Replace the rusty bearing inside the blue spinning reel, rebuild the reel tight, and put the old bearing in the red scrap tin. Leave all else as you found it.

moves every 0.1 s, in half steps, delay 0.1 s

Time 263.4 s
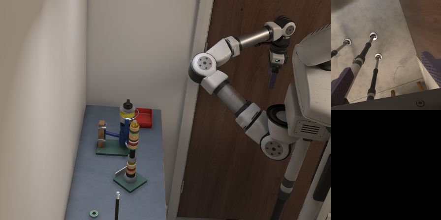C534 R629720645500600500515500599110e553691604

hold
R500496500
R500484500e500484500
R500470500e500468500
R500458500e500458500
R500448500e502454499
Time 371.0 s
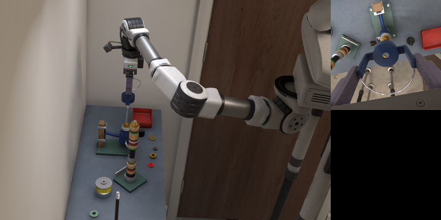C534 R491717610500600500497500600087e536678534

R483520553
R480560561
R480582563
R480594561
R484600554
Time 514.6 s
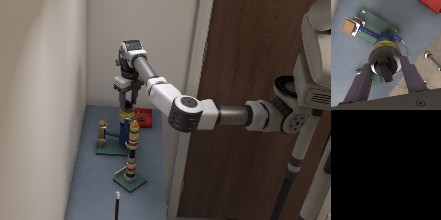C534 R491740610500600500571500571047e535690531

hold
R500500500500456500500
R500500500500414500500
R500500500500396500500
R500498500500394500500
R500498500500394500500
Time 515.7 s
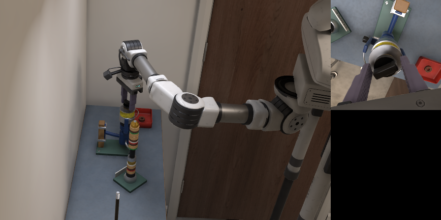C534 R491740610500600500436500576047e536688531

R501500502501396502500
R500500500501396502500
R500500500500394500500
R500500500500394500500
R500498500500394500500
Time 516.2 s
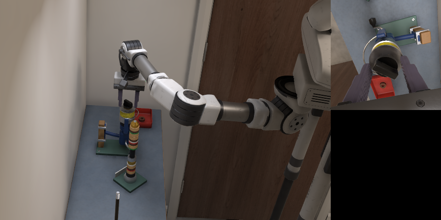C534 R491740610500600500401500489047e536684531

R500500500500396500500
R500500500500396500500
R500500500498394501500
R500500500498394501500
R500500500500394500500
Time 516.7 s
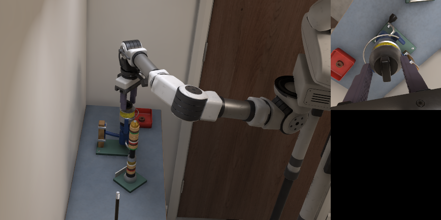C534 R491739610500600500453500412047e537680531

R500498500500396500500
R500500500500396500500
R500500500500394500500
R500500500498394501500
R500500500498394501500
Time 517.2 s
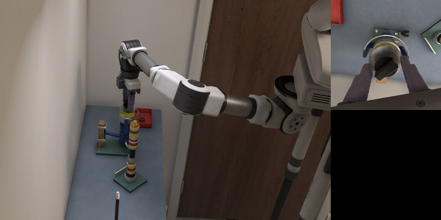C534 R491739610500600500547500412047e538676532

R500500500499396503500
R500500500501396502500
R499498498500402500460
R500500500500434500460
R500500500500472500460
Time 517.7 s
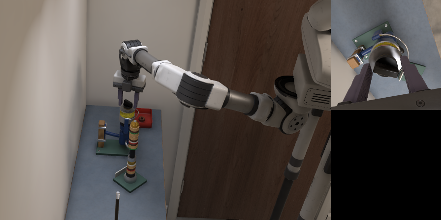C534 R491739610500600500599500488047e539670534

R500500500500492500460
R500500500500498500490
R500500500500500500490
R500500500500502500490
hold
hold
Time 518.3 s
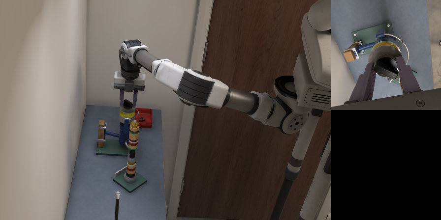C534 R491740610500600500600500500035e540669534

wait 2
R500500500500544500500
R500500500500586500500
R500500500500604500500
R500500500499606498500
R500500500499606498500
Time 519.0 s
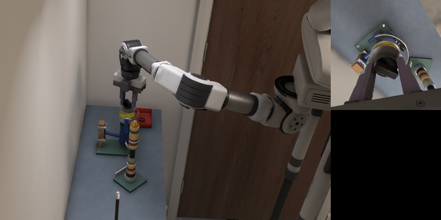C534 R491740610500600500588500452035e539672533

R500500500501606497500e493528495
R500500500499606498500
R500500500499606498500
R500500500499606498500
R500500500499606498500
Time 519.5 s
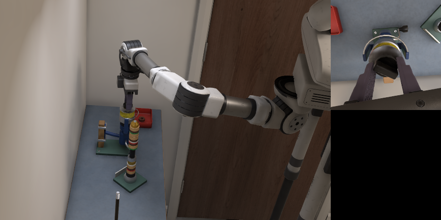C534 R491740610500600500509500400035e537678531

R500500500499606498500
R500500500499606498500
R500500500499606498500
R498500501500606500500
R498500501500606500500
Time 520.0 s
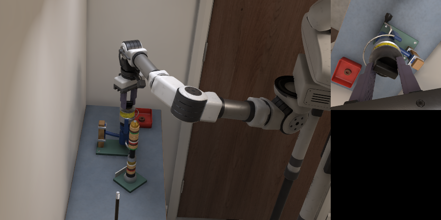C534 R491740610500600500422500438035e537682531

R498500501500606500500
R498500501500606500500
R498500501500606500500
R500500500499606498500
R500500500499606498500
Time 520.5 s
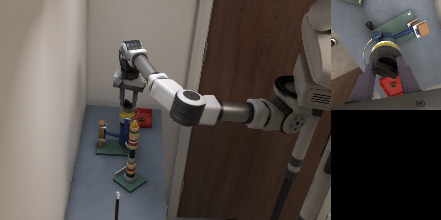C534 R491740610500600500405500530035e536685531

R500500500499606498500
R500500500499606498500
R501500502499606498500
R501500502499606498500
R500500500499606498500
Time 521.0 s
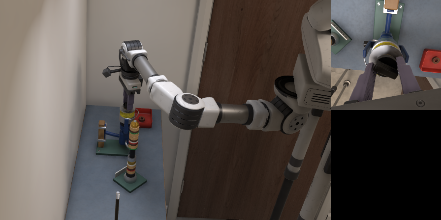C534 R491740610499600500472500596035e536688530

R500500500499606498500
R500500500499606498500
R500500500499598498512
R500500500499562498500
R500500500499524498500
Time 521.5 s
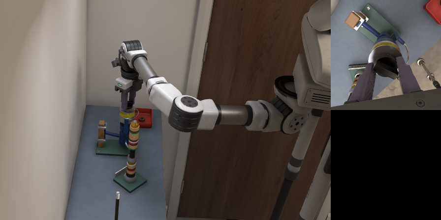C534 R491740610500600500563500578035e535690530

hold
hold
hold
R500500500500454500500
R500500500498410501500e500502500
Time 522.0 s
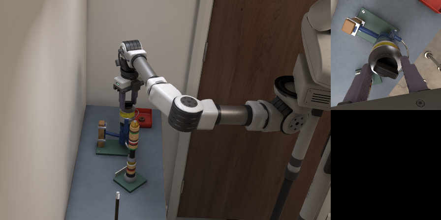C534 R491740610501600500568500573047e535690531

R500500500498394501500
R500500500500394500500
R500500500501392502500
R500500500500392500500
R500500500500392500500
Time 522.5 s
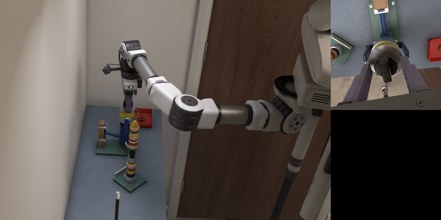C534 R491740610500600500477500597047e535689531

R500500500498392501500
R500500500498392501500
R500500500500392500500
R500500500501392502500
R500500500501392502500
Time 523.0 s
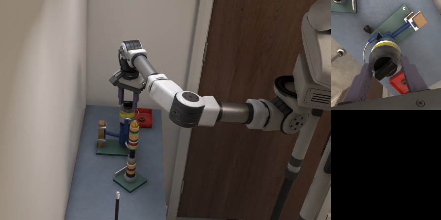C534 R491740610500600500406500533047e536686531

R500500500500392500500
R500500500500392500500
R500500500500392500500
R500500500500392500500
R500500500500392500500
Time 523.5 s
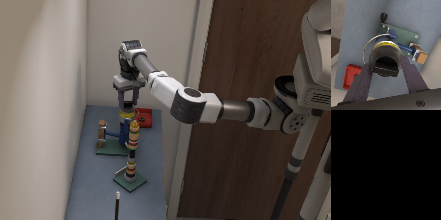C534 R491740610500600500422500438047e536683531

R500498500498392501500
R500500500498392501500
R500500500500392500500
R500500500500392500500
R500500500500392500500
